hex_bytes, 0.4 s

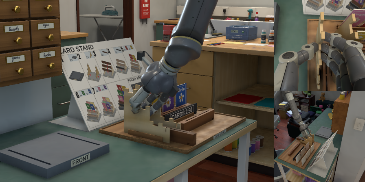R 9 344 1305, -44 76 47, 65 -9 75, 2, tips 0 -13 176, 30 11 178, 0 11 178, -30 11 178. Base. Camera 448, 0 22 98, 100 0 0

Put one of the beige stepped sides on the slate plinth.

88E810756800800800FFF80081C7F38007F27FA8007EB7F38007F27FA800800800
